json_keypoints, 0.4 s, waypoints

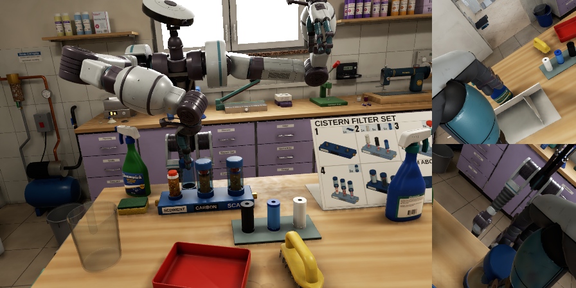R 552 47 122, -1 0 -100, -97 -25 1, 49, tips 22 22 153, 30 93 155, 5 91 154. L 430 563 488, 0 0 -100, -100 0 0, 119, tips 21 14 152, 30 -130 154, 6 -130 154. Base. Camera 1613 166 522, -95 0 -31, 2 100 -7
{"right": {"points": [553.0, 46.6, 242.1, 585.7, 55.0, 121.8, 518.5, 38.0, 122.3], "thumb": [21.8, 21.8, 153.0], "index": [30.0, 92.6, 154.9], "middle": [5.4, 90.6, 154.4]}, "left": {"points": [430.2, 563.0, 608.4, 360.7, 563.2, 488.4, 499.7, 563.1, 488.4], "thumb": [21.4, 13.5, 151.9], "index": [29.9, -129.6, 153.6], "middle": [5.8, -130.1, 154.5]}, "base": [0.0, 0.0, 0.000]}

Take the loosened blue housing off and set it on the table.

{"right": {"points": [553.2, 46.5, 248.9, 588.3, 55.5, 128.6, 516.3, 37.4, 129.2], "thumb": [21.7, 19.1, 152.6], "index": [30.1, 96.3, 155.0], "middle": [5.1, 93.9, 154.5]}, "left": {"points": [430.5, 562.9, 608.3, 361.0, 563.1, 488.3, 500.0, 563.0, 488.3]}, "base": [0.0, 0.1, 0.000]}
